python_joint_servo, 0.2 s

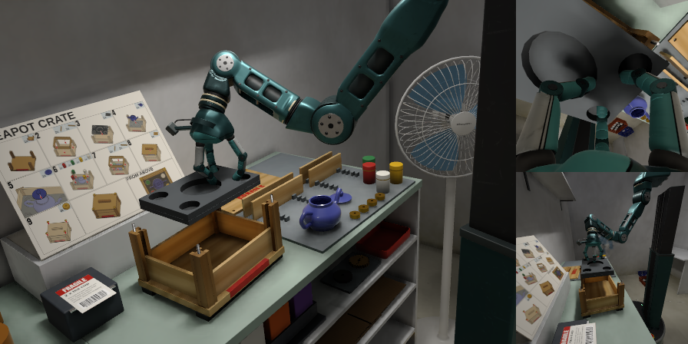R joints -39 30 94 38 -104 126, 402 339 221, 1 -1 -100, 32 -95 1, 46, tips 0 -18 150, 31 18 152, -34 19 152. Torso joints 838. Base. Camera -505 752 619, 81 -46 -37, -53 -84 -11
arm.servo_j([-0.673, 0.528, 1.638, 0.664, -1.824, 2.203])
arm.gripper.move(0.046)
arm.move_thumb(0.000, -0.018, 0.150)
arm.move_index(0.031, 0.018, 0.152)
arm.move_middle(-0.034, 0.019, 0.152)
torso.move(0.838)
base.move(0.000, 0.000, 0.000)

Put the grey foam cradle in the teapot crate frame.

arm.servo_j([-0.694, 0.489, 1.593, 0.669, -1.771, 2.141])
arm.gripper.move(0.031)
arm.move_thumb(0.000, -0.004, 0.143)
arm.move_index(-0.009, -0.001, 0.128)
arm.move_middle(0.007, 0.000, 0.130)
